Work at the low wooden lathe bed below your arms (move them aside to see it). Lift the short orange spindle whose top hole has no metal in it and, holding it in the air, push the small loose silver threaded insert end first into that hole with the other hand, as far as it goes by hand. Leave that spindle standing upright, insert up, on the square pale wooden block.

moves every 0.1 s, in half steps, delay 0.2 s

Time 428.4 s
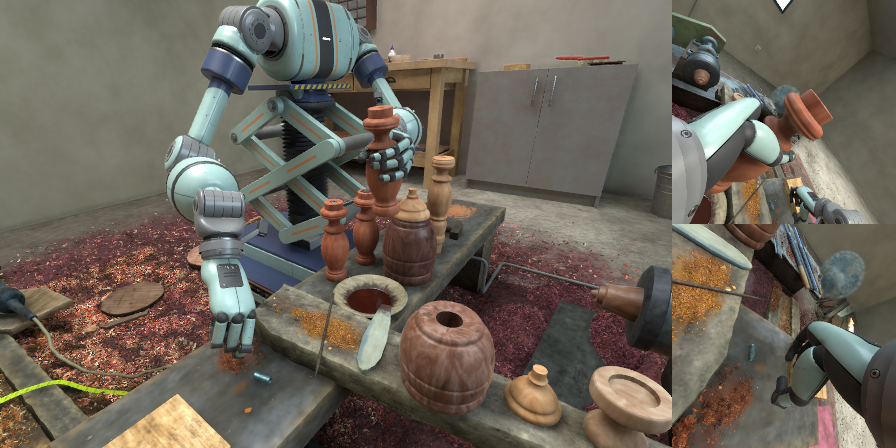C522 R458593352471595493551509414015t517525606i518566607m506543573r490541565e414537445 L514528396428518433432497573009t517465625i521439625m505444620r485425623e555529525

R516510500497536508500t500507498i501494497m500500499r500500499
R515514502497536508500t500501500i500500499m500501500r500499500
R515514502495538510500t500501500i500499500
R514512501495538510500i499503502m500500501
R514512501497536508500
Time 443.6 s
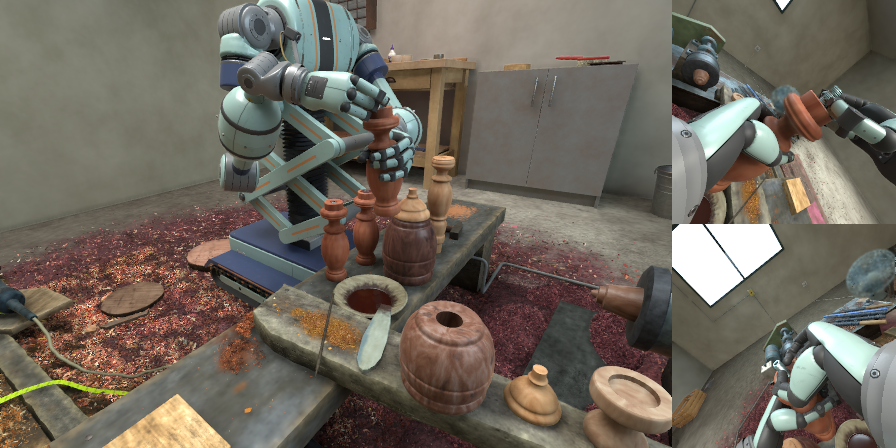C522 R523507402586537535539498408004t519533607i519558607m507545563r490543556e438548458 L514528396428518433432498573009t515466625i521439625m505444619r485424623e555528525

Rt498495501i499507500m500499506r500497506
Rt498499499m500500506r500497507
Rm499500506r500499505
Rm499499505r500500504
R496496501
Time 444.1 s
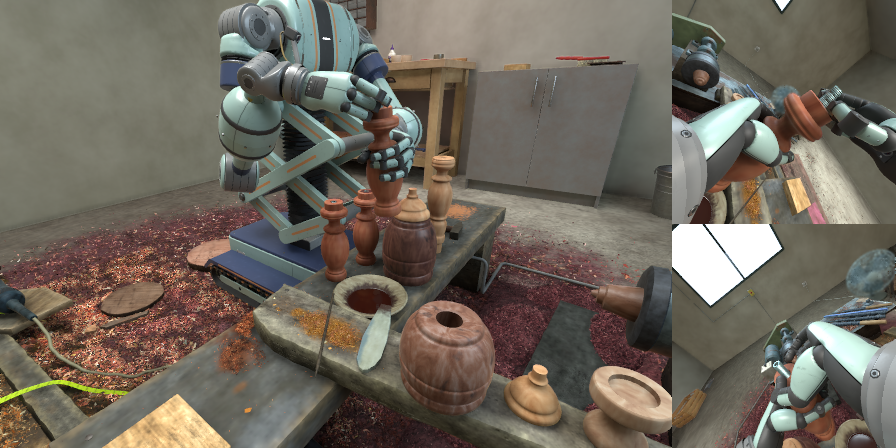C522 R523507401586537535539498408015t517526607i517567607m507544569r490540563e438548458 L515528396428518433432498573009t514466625i521439625m505444619r485424623e555528525

R492494499m500500502
R486490496
R478486493
R471478491
R467470489
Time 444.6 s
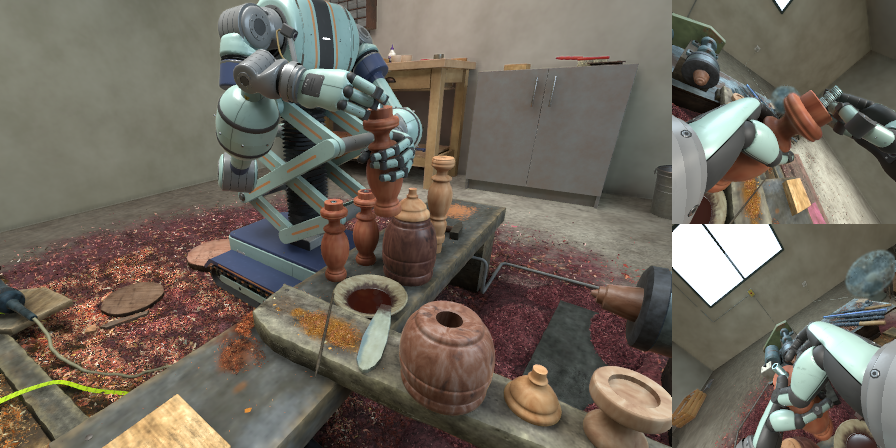C522 R521506401586537535539498408014t517526606i517567607m506544574r490540566e437548457 L515528396428518433432498573009t514466625i521439625m505444619r485424623e555528526

R468468488
R477474491
R486484496
R492492499
hold
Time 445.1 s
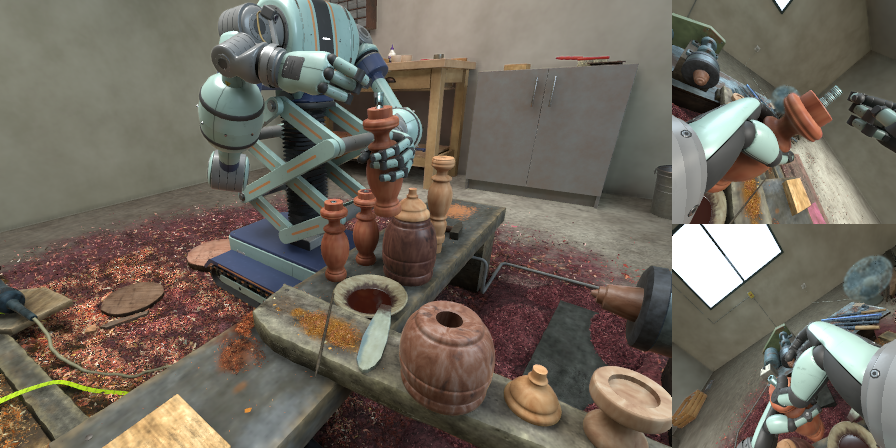C522 R514500398586537535539498408014t517526606i517567607m506544574r490540566e434545451 L515528396428518433432498573009t514466625i521439625m505444619r485424623e555528526

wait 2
Rt500500501i500501502m500500501
Rt501494509i499509511m500501512r500499505
Rt500481517i500523517m499509532r499502527
Rt500471516i502530513m498538546r498528551
Rt500472508i504524505m498559536r498557548
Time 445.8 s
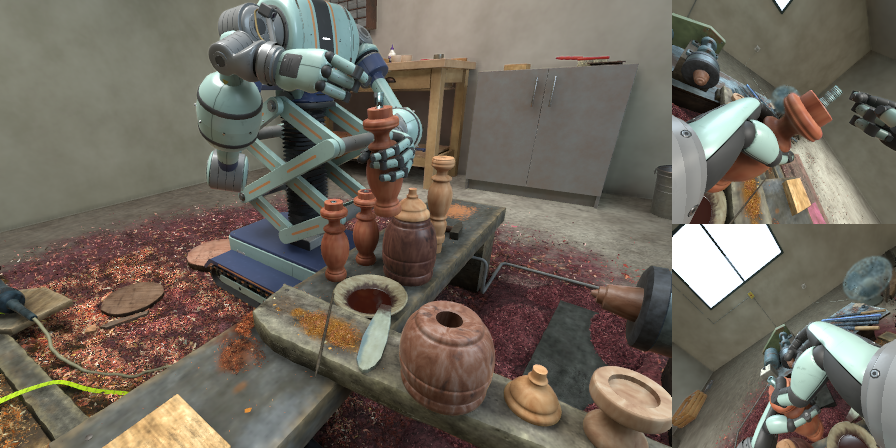C522 R514500398586537535539498408021t518523612i516574616m506543582r490539569e433545451 L515528396428518433432498573009t514466625i521439625m505444619r485424623e555528525

Rt498480500i502512500m499551517r499557527
Ri502505499m500526502r499540504
Ri502503499m500509499r500517498
Rr500508498
Rt499499500m500502500
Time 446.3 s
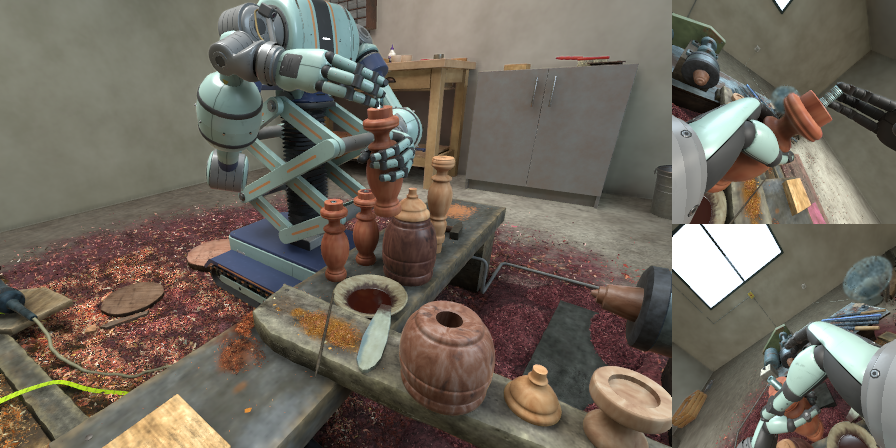C522 R514500398586537535539498408096t516489623i520604624m504604625r488602623e433545451 L515528396428518433432498573009t514466625i521439625m505444619r485424623e555528525

Ri500501500
hold
R498496501497498500500t500504501i500491501m500495500r500496500
R500494503494496502500t500507501i500487501m500492500r500492500
R501492502490492506500t500510501i500486501m500490500r500490500
R503490503485486510500t500511501i500489500m500490500r500490500
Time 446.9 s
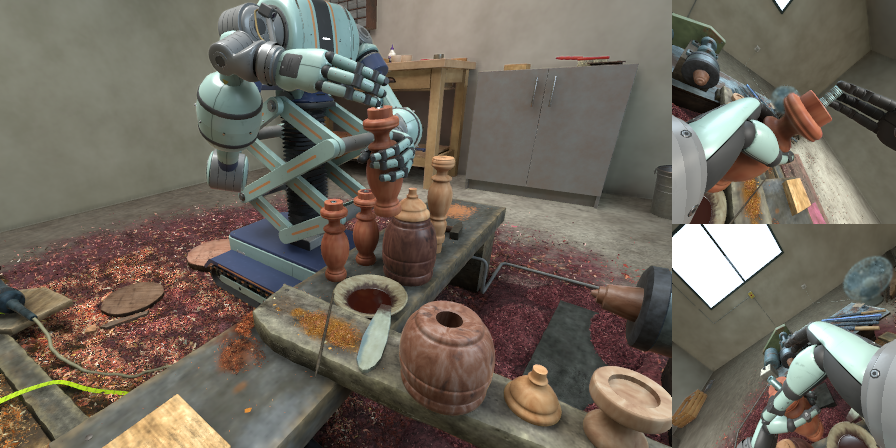C522 R514499398586537535539498408096t515488623i521603625m504605625r488606621e433545450 L515528396428518433432498573009t514466625i521439625m505444619r485424623e555528526

R505486503482484513500t500510500i500490500m500489500r500490500
R507486505478482514500t500506499i500490500m500489500r500489500
R505484506478480514500t500503498i500490500m500489500r500489500
R504486505478480514500t500505500i500489500m500489500r500489500e503470449
R507484505478480514500t500508500i500489500m500489500r500489500e506470449
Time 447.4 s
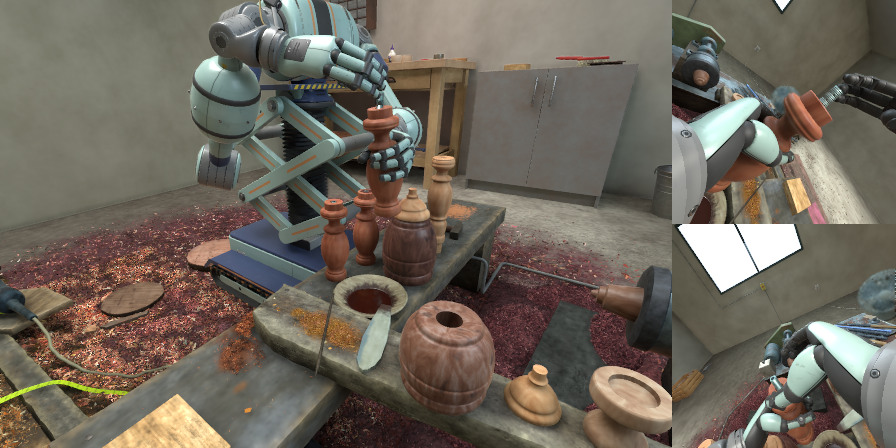C522 R515498398577551539551489415067t515503625i521583625m504588625r488589621e431540441 L515528396428518433432498573009t514466625i521439625m505444619r485424623e555528526

R507484505478482514500t500511500i500489500m500489500r500489500e505466451
R505486506479482516500t500511500i500495500m500489500r500489500e503464455
R507488508478480517500t500511500i500496500m500495500r500495500
R508490506476480515500t500511500m500495500r500495500 L497498503
R507494505478482514500t500504500i500499500m500499500
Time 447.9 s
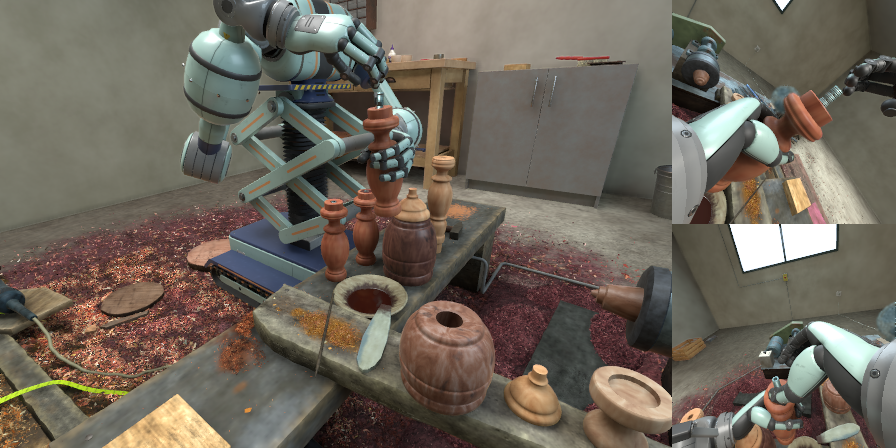C522 R516495399561569540567482428039t515515624i521567625m504571625r488571621e430532429 L515528396428518433432498573009t514466625i521439625m505444619r485424623e555529525

R505496506478482514500t500507499i500494499m500496499
R507498508478480514500t500501500i500499500m500499500
R508498506478480514500t500504500m500499500
R508500506478480514500t500507499i500498500m500498500
R507500508478480514500t501517495i499491497m500495498
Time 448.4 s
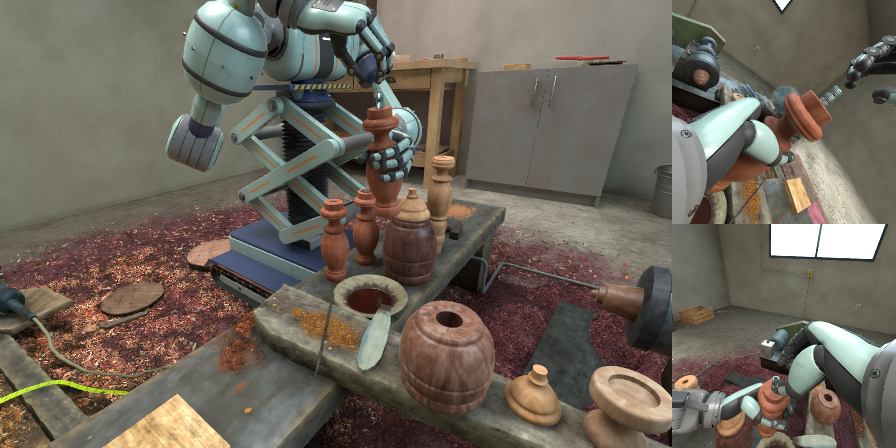C522 R518495400543584533582479446023t515526624i521563625m504565625r488566621e429523420 L514528396428518433432498573009t514466625i521439625m505444619r485424623e555529526

R508500509478482514500t500499500i500501500m500501500
R508500509478482514500t499495502i500505501m500502501
R507500508479482516500e526476478
R507500508479482516500
R507500508479482513500
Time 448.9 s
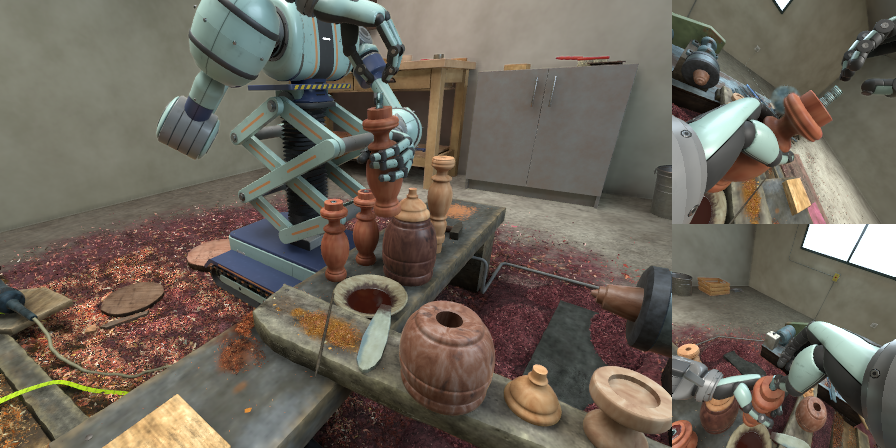C522 R520496401526595520592482466018t515531623i521563625m504565625r488566621e430514413 L514528396428518433432498573009t514466625i521439625m505444619r485424623e555529526

R505500506482484510500
R502500506488490508500
R501500504494494505500
hold
hold
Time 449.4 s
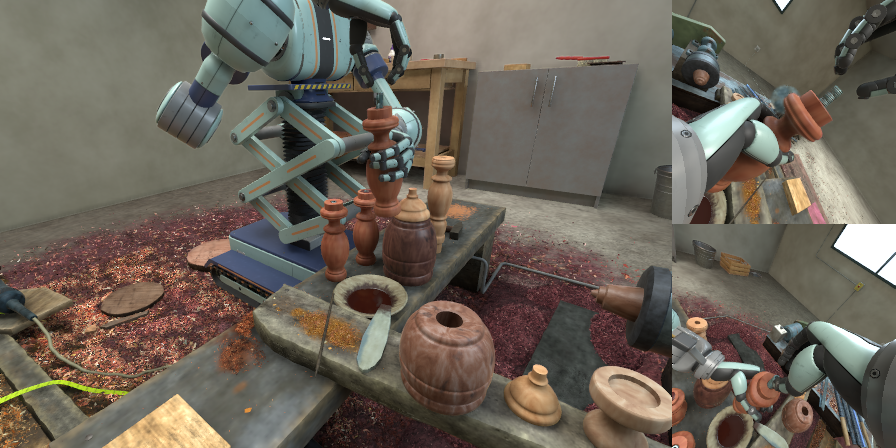C522 R521497402512599507598489483022t515528625i521565625m504565625r488566621e434509409 L514528396428518433432498573009t514466625i521439625m505444619r485424623e555529526

hold
R497500503498500501500
R497504503495500504500
R500510503492500507500
R501516504491502511500
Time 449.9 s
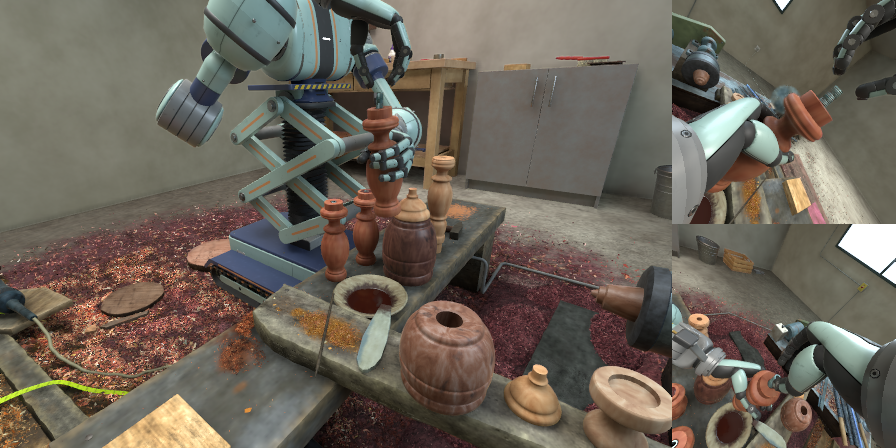C522 R521497402510599505598491484022t515528625i521565625m504565625r488566621e434508408 L514528396428518433432498573009t514466625i521439625m505444619r485424623e555529526

R500518506491502514500
R498516504491500514500
R498512504491500511500
R498508504
R498502504497500503500
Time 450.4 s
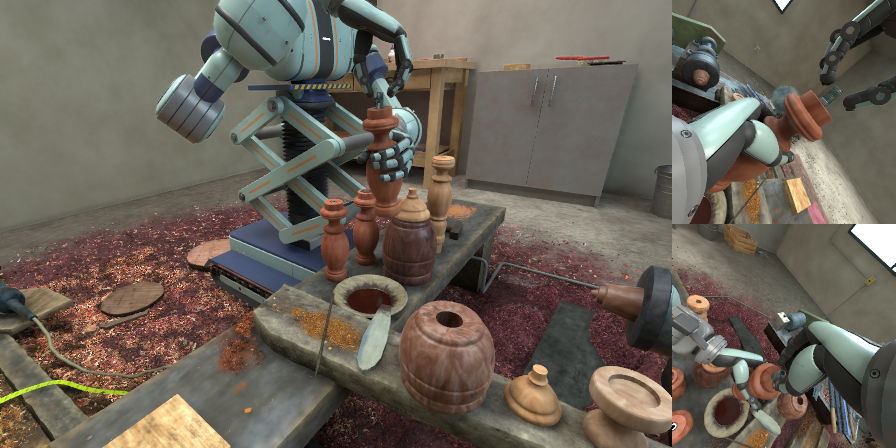C522 R521502402499600497599500484022t515528625i521565625m504565625r488566621e435506407 L514528396428518433432498573009t514466625i521439625m505444619r485424623e555529526

hold
hold
hold
Rt500505500i500497500m500496500r500497500
Rt500507500i500495500m500495500r500495500
Rt500507500i500495500m500495500
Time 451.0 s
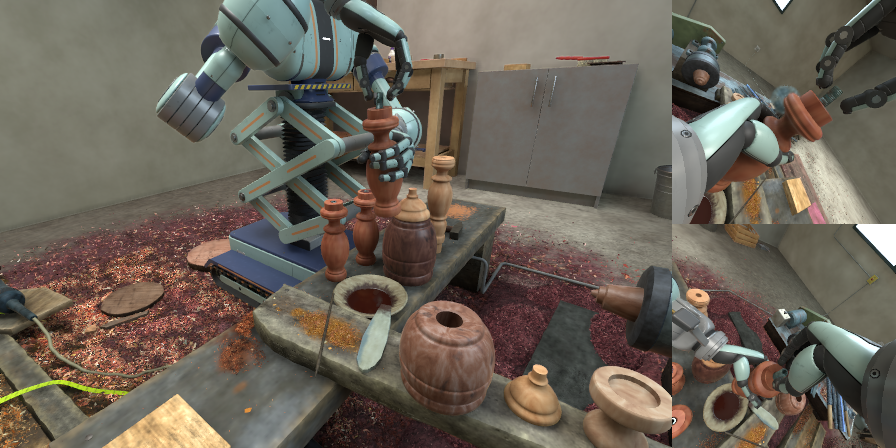C522 R521503403497600495599502484022t515528625i521565625m504565625r488566621e436506407 L514528396428518433432498573009t514466625i521439625m505444619r485424623e555529526

Rt500506500i500495500m500495500r500495500
Rt500502500m500498500r500495500
R498498501t501507497i500497499m500499499r500494500
Rt501511496i500496498m500498499
Rm500498499
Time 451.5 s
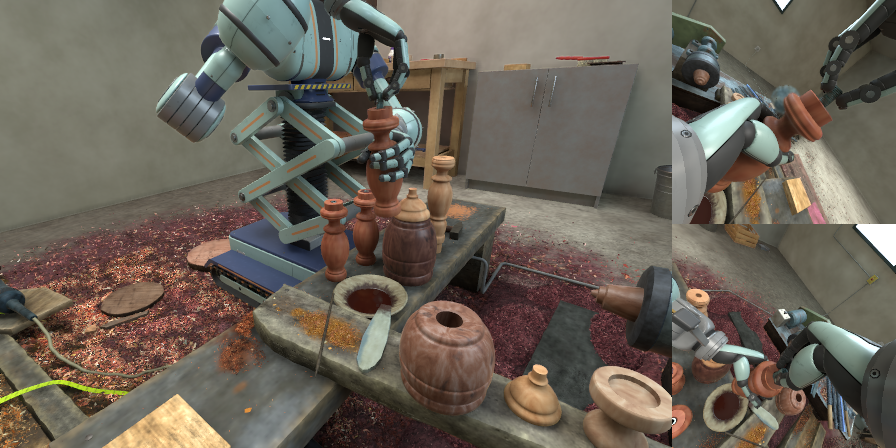C522 R521503403497600495599502484008t515536625i521558625m504559626r488558622e436506407 L514528396428518433432498573009t515466625i521439625m505444619r485424623e555529526

R497498500503500497500t501513495i499493497m500496498
R496500498506500492500t502519492i499490496m501493497
R493502498509500486500t502519492i499490496
R490504498514498483500t502520491i499488495m501491496r500499500
R490508498514500483500
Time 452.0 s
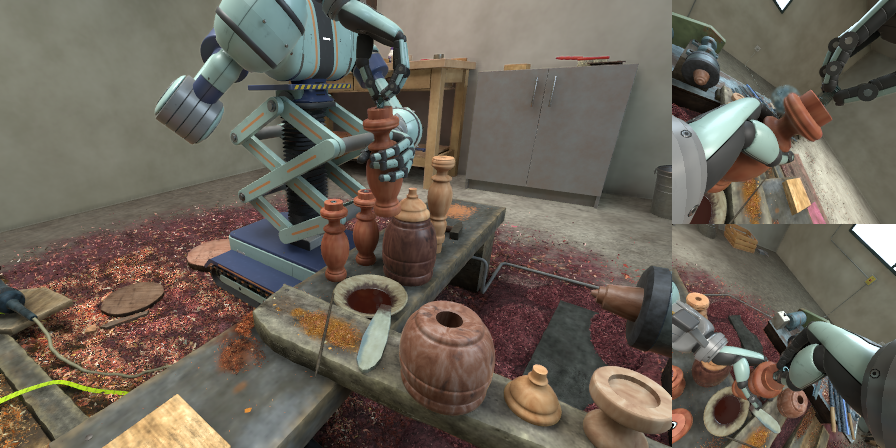C522 R521503402501600498599499484003t515540623i521557624m504559625r488555621e434507408 L514528396428518433432497573009t515466625i521439625m505444619r485424623e555528525

R492512499509500489500
R494516502505500496500t502519492
R497518505
R497520505
R497518505
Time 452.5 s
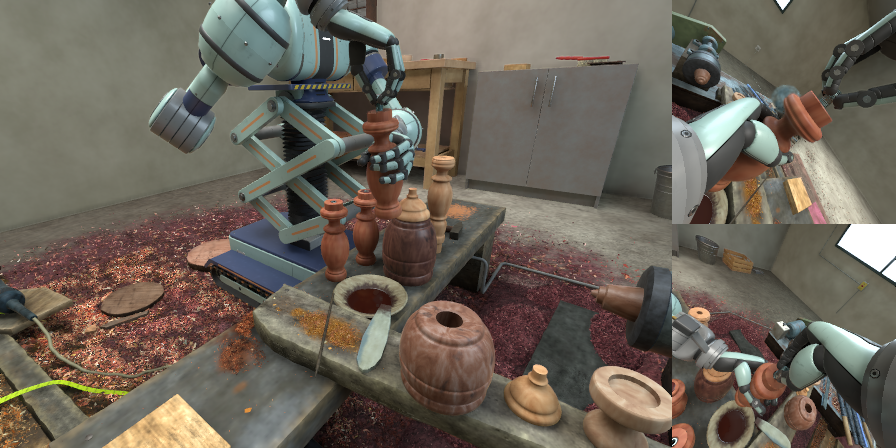C522 R520505402512599507598489484003t515540623i520557624m504559625r488554621e429512412 L515529396428518433432497573009t513466625i521439625m505444619r485424623e555529526

R497516503
R497512503t501518492
hold
hold
R497502503t500509497i500494498m500496498 L498492501
R497494503t500501500i500500501m500500501
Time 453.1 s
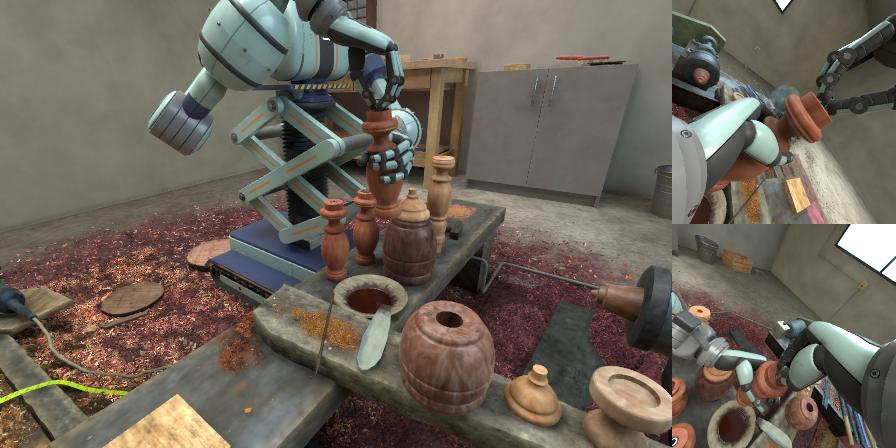C522 R520507402512599506598489484003t515540623i520557624m504559625r488554621e428513413 L514529396428517433432498573009t513466625i521439625m505445619r485423623e555529526

R496484501t500499500i500501500m500501500r500501500
R496476501
R494468500t500500499i500501499m500501499r500502500
R496464498t500500499r500502500
R497470500t500493500i500506500m500505500r500507500
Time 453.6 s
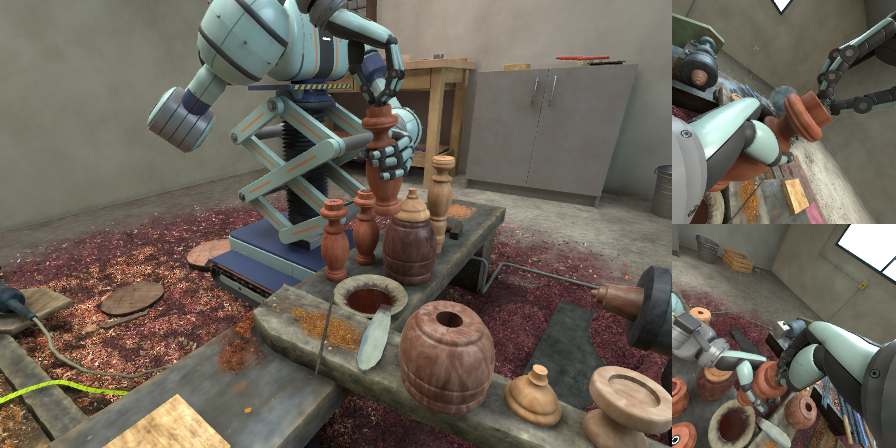C522 R520504402511599507598490484007t515538623i520559625m504561625r488555621e429511411 L514527396428517433432498573009t513466625i521439625m505445619r485423623e555529525

R496480501t500491502i500506501r500509500
Rr500508500
Rt500496501
R498498501t500498500
Ri501500500
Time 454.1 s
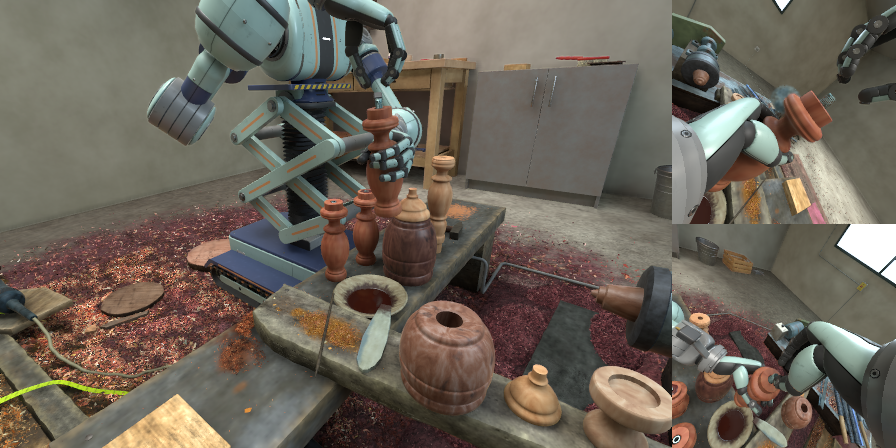C522 R519498402511599507598490484019t515531624i520565625m504565625r488564621e430508409 L514528396428518433432498573009t513466625i521439625m505445619r485423623e555529525

Rt500502500i501499500m500499500r500499500
Rt500505500i500496500m500496500r500495500
Ri500496500
Rt500504500i500496500m500496500r500495500
Rt500504500i500496500m500496500r500495500
Ri500496500m500496500r500495500
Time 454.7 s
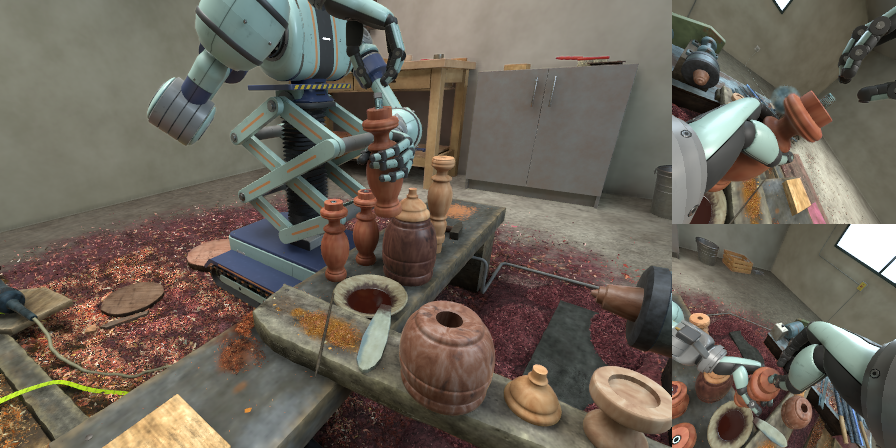C522 R519498402511599507598490484014t515533624i521562625m504562625r488562621e430507409 L514528396428518433432498573009t513466625i521439625m505445619r485423623e555529525

Rt499504500i500495500m500496500r500495500
Rt499504500i500495500m500496500r500495500
Rt500504500i500495500m500496500r500495500
Rt500504500i500495500m500495500
Rt500504500m500495500
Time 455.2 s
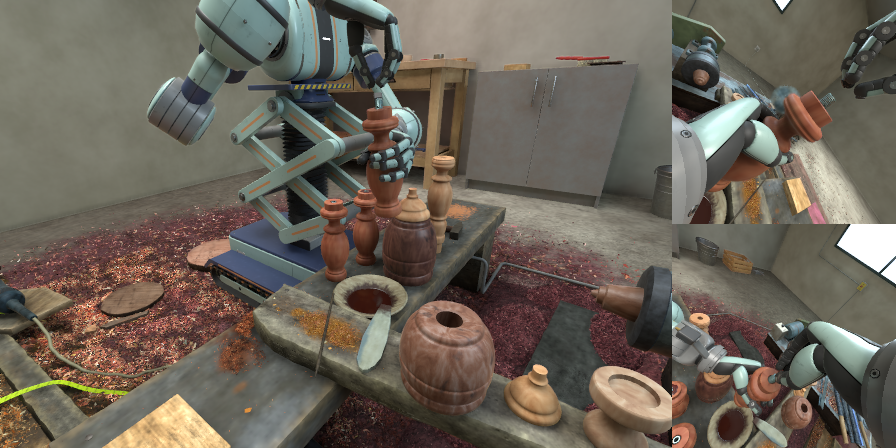C522 R519498402511599507598490484001t515539624i521555625m504556625r488553622e430507409 L514528396428518433432498573009t513466625i521439625m505445619r485423623e555529525

R498504501t501508497i499495498m500498499
R501510502499500498500t502519492i499488495m500496497
R503516500t503522490i499487494m500495497e512520508
R503520500t502512496i499492497m500498499
R501520502t501501500i499497499m500501501
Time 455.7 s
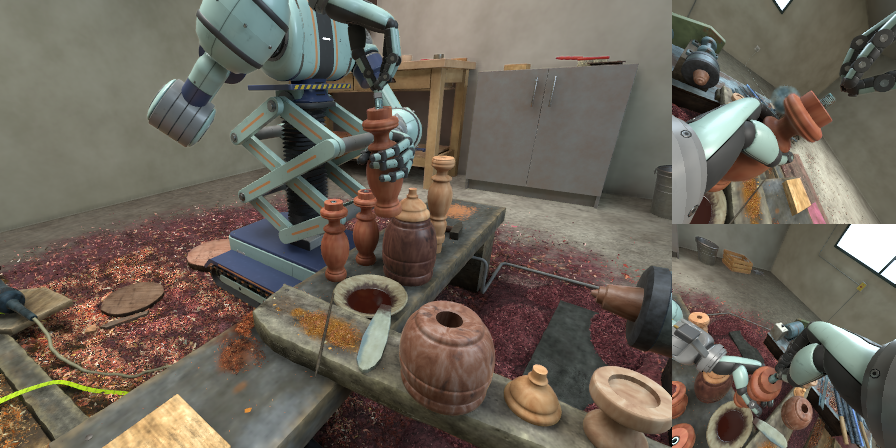C522 R520499401511599506598490484000t514544623i521552626m504551624r488551622e430508409 L514528396428518433432498573009t513466625i521439625m505445619r485423623e555529525

R500518506
R500520506i500497499
R500524506t501507497i500494498m500499500
R500530506t501508497r500496500
R500532506t501510496i499493497
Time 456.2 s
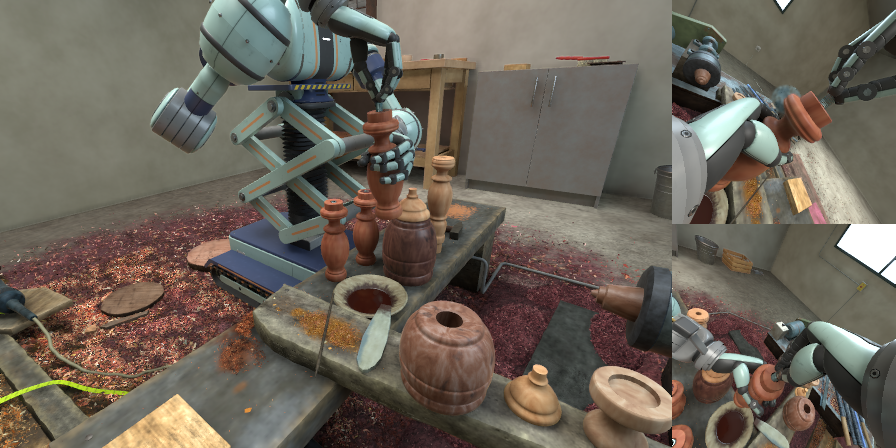C522 R521504402512599506598489484000t514543624i522552626m504551624r488551622e430512411 L515530396428518433431497573009t513466625i521439625m505445619r485423623e555529526

R501530507t502511496i498493497
R501528507t502513496i498492497m500499500
R500524506
Rt503515495i499491497
Rt503515494i499490496
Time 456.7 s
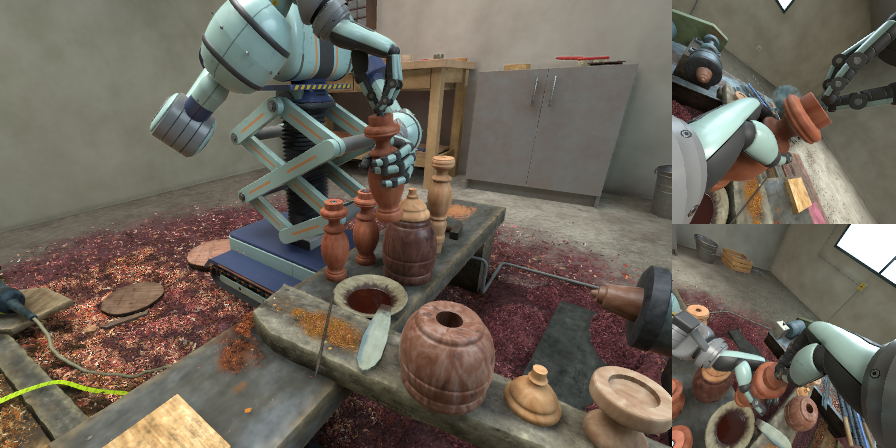C522 R521508402512599505598489484000t514543624i521551626m504549623r488547622e428514413 L515531396428517433431497573009t511466625i521439625m505445619r485423623e555530526

Rt503516493i499489495m501498500
Rt503517493 Lt507477493
R501522504t503518492i499488495 Lt510477493m500504498
R501524504t503519492m500497500 Lt512477494m500505498
R500528506t504520491i499487494 Lt511478494
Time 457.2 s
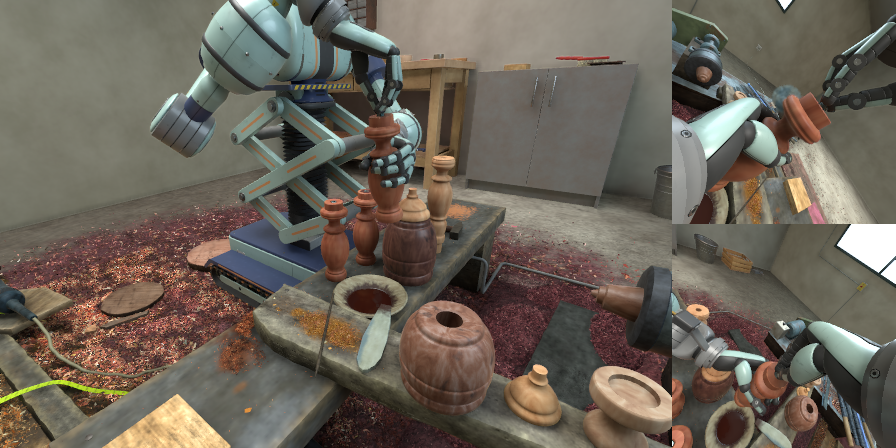C522 R521508402512599505598489484000t514544624i521551625m504549623r488547622e428514413 L515531396428517433431496573009t512466625i521438625m505446618r485424623e554530526

R501532507t504521491m500497499 Lt510478494m500505498
R501532507t504522490i498487494 Lm500504497
R501532507
Rt504522489i496487494m501495499
Rt504521489 Lt504483495i500505499r501504499
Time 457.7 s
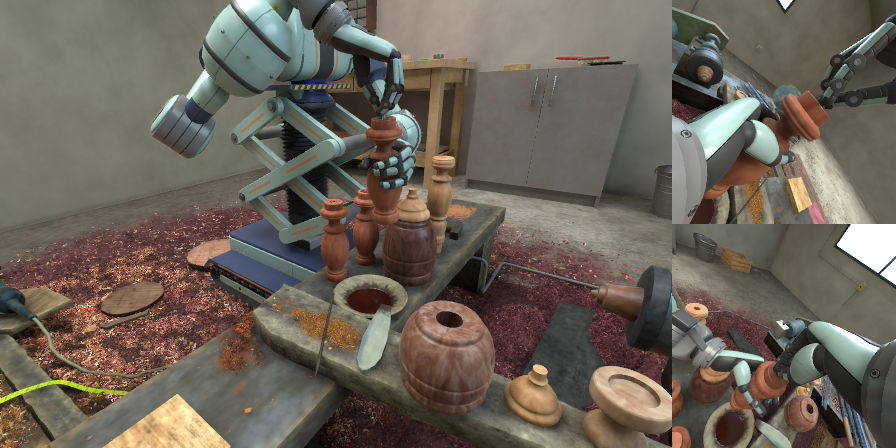C522 R522509402513599505598488484000t514546623i524549625m504550622r488547622e428515414 L515532397428516433431496573009t515467626i521436625m505448618r485428623e554530527

Rt504522489i495487494 Li499507498r501506499
Rt504523488i495486494m500494499 Li499508498r501507499
R498516507503498500500r500501500 Lt507483494i499508497r501508499
R498510507t502506497i496499499m499507503r498511503 Lt509482494i500508497
R497500505t502472505i500527505m499527506r498530504 Lt509483494r501508498
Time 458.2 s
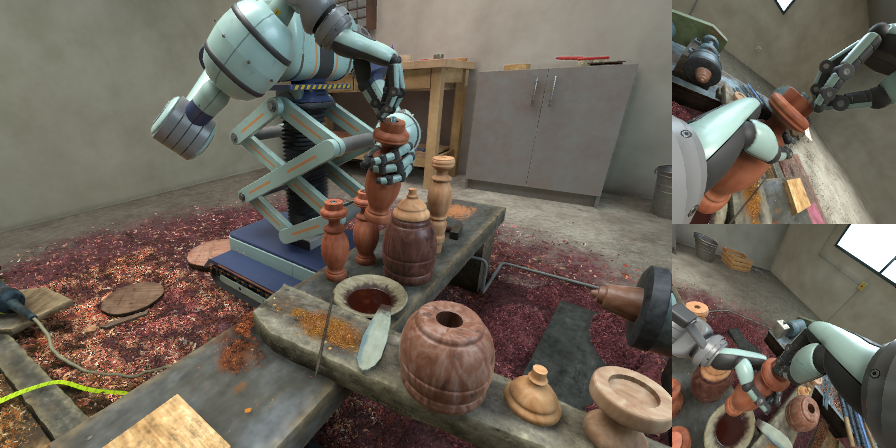C522 R522511402513599505598488484000t514548622i523547624m504551622r488547622e428515414 L515530397428516433431497573001t514461625i521442624m505449616r486433623e554530526

R496488501t500449503i503548502m500545503r497547500
R497476500t501453502i501544501m499542503r501536498
R503474497503504503500t501469498i500535497m501531499r502519497 Lt498486495
R505476496502508506500t502487498i497523495m502524497r502509498 Lt489486495r500502499
R506484498502510506500i498508498m501506499 Lt491485494r500504499
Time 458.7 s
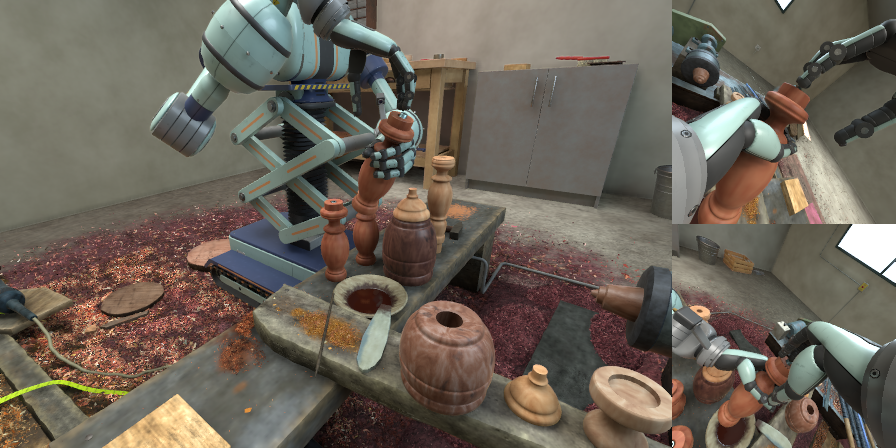C522 R521507402512599506598489484072t513503626i523589628m503591626r486593623e428514413 L514528396427516433432497573000t522457624i522443623m505449616r487440621e555529526

R507494496504512507500i499501500m500498500 Lr501506498
R509500498504514507500i500497501 Lt500485494i500505499r501507498
R509500498504514507500 Lt502485494i499506498r501507498
R509500498502514509500
R509500498504512510500
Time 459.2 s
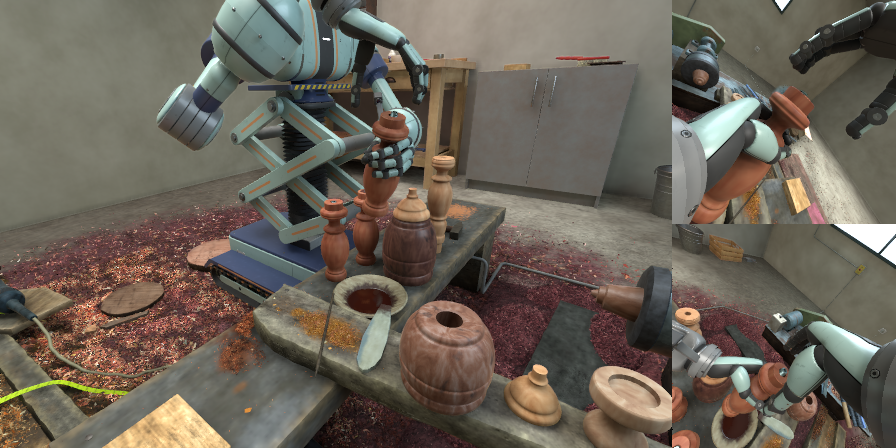C522 R524505401506599508596496473091t515494624i521600625m504600625r487599622e434510410 L514528396428518433432498573000t514458623i522444623m505448616r488442620e555529525

R509500498504512507500
R509500498504514507500
R507500499504514507500
R508500501504512507500e527488492
R507500499502510506500e519484491
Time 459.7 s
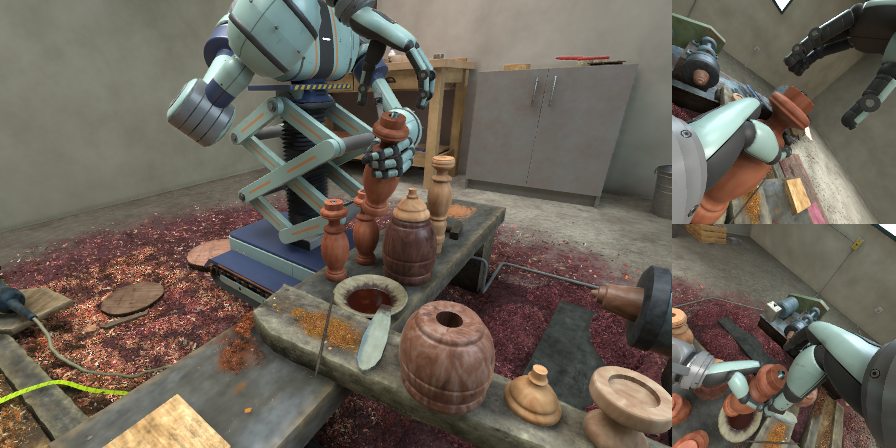C522 R526506400499599512592506461090t515494624i521599625m504600625r487599622e439508408 L514528396428518433432498573000t515457623i521445622m505449616r488443620e555529525

R503498497501508504500
R500498500501504502500e510492496
hold
hold
hold
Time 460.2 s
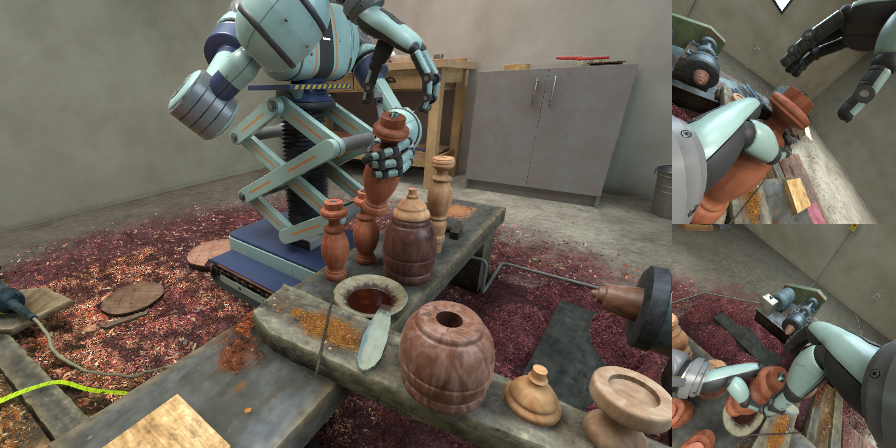C522 R528506399495599514589511455090t515494624i521599625m504600625r487599622e442505406 L514528396428518433432498573000t515457623i521445622m505449616r488443620e555529525

R498502501501508502500t500503500i500496500m500496500r500497500e509498498
R500508500501516502500t500504501i500497501m500498501e505492496
R502512499501526504500t500515502i500492502m500495501e503490495
R500516500502534506500t500501500i500499500m500498500e510494496
R500520500502536506500t500505500i500498500m500498500r500499500e513496497
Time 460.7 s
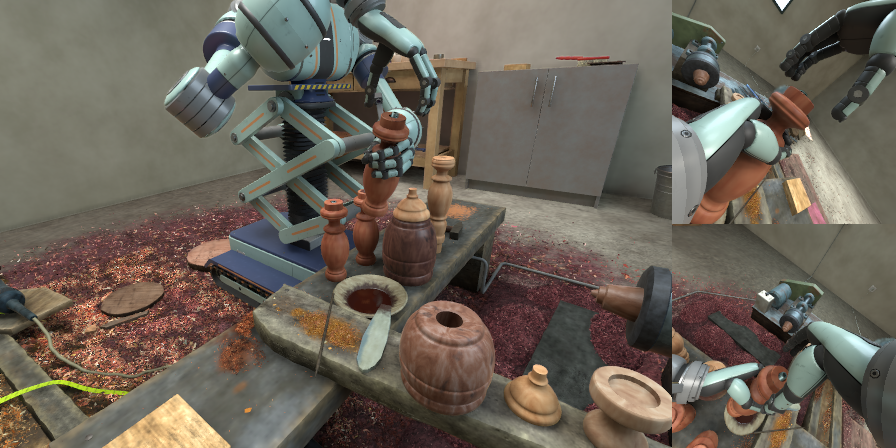C522 R528507399495599515586512450085t515497625i521597626m504597625r487597622e441504405 L514528396428518433432498573000t515457623i521445622m505449616r488443620e555529525

R500522500504534505500t500514500i500492500m500495500e510494496
R500526503503526503500t500496499i500502499m500501500e507500499
R497530508501516502500i500504499m500501500
R494536511t500488498i500506499
R494532511500502500500
